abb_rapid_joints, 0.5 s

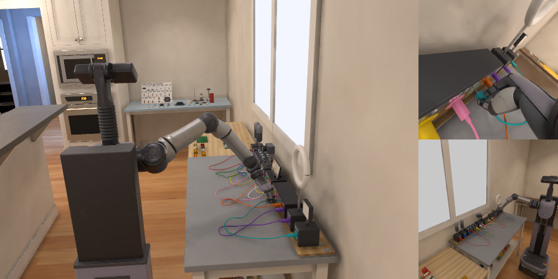R joints 132 49 -45 79 133 44 -34, 193 -664 855, 6 -27 -96, -97 -25 2, 7, tips 15 31 104, 13 51 106, 2 49 105, -10 43 100. Torso joints 760. Base. Camera -1190 -333 1582, 96 -4 -29, -5 -100 -4
MoveAbsJ [131.8,48.6,-45.0,78.8,132.5,43.7,-33.7], vmax, fine, tool0;
g_MoveTo 6.6;
Set_thumb [15.3,30.9,103.6];
Set_index [13.0,51.5,106.2];
Set_middle [2.3,48.8,105.3];
Set_ring [-10.3,42.7,100.3];
Set_torso [760.0];
Set_base [0.0,0.0,0.0];

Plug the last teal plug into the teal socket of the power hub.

MoveAbsJ [132.2,49.0,-45.3,78.3,132.0,42.9,-34.3], vmax, fine, tool0;
g_MoveTo 0.0;
Set_thumb [15.9,55.8,91.7];
Set_index [16.3,31.6,98.7];
Set_middle [3.4,40.8,101.7];
Set_ring [-10.3,42.3,100.1];
Set_base [0.1,0.0,0.0];
